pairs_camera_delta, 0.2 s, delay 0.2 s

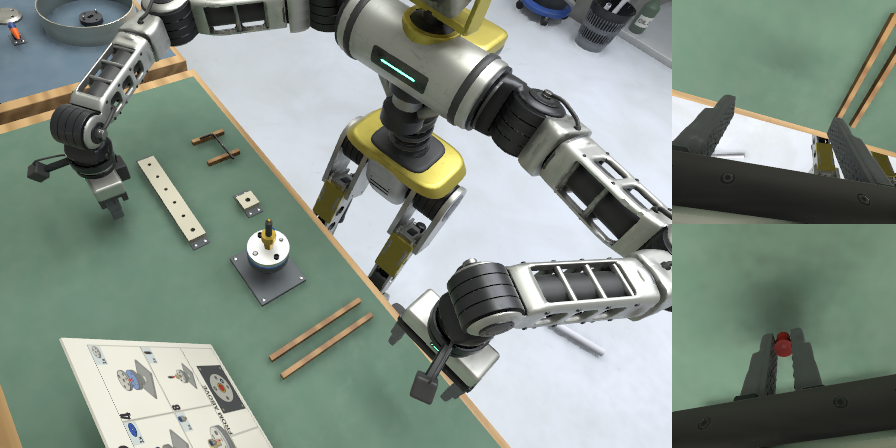R -431 -31 844, -14 58 80, -60 -70 39, 15. L 121 195 604, -14 57 81, -67 -66 35, 90. Base. Camera 756, 14 -57 -81

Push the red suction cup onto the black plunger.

R: position x=+60 y=-8 z=-41 rotation rx=+0.1 ry=+0.1 rz=-0.1 grip=-15 | L: position x=+0 y=+0 z=+0
